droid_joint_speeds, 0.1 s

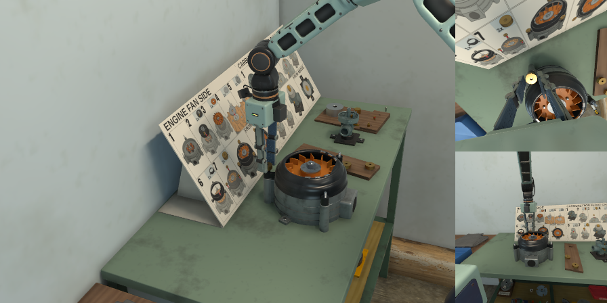R joints 30 48 28 87 -27 51 -163, 581 -108 130, 0 0 -100, -16 -99 0, 32. Torso joints 412. Base. Camera 139 925 807, 41 -76 -50, -90 -44 -6

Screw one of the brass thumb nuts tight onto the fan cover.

[0.00, 0.01, 0.00, -0.01, 0.01, 0.00, -0.01, 0.77, 0.000, 0.000, 0.000, 0.00]
